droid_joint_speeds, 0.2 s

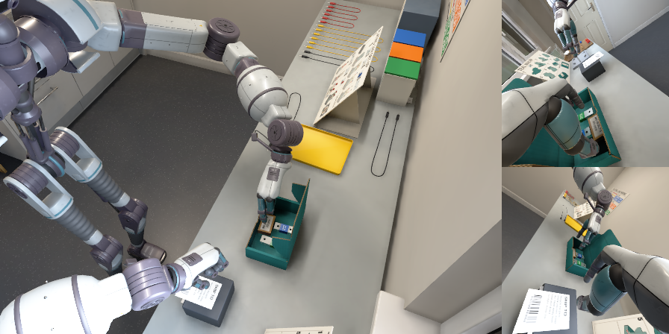R joints 82 62 -82 112 85 -36 -29, 646 -172 947, 21 7 -98, 33 93 14, 19, tips 21 30 153, 23 86 155, 8 54 93. L joints 78 46 -76 91 101 -52 -55, 695 127 881, 5 -6 -100, -9 99 -7, 55, tips 21 -7 153, 21 -110 155, 9 -54 93. Torso joints 522. Base. Camera 890 -460 1878, -24 56 -79, 92 38 -1

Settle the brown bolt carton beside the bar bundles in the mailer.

[0.00, 0.00, 0.00, 0.00, 0.00, 0.00, 0.00, 0.83, 0.000, 0.000, 0.000, 0.000, 0.000, 0.000, 0.000, 0.000, 0.000, 0.06, -0.19, -0.14, -0.21, 0.09, -0.07, -0.01, 0.54, 0.000, 0.000, 0.000, 0.000, 0.000, 0.000, 0.000, 0.000, 0.000, 0.000, 0.000, 0.000, 0.00]
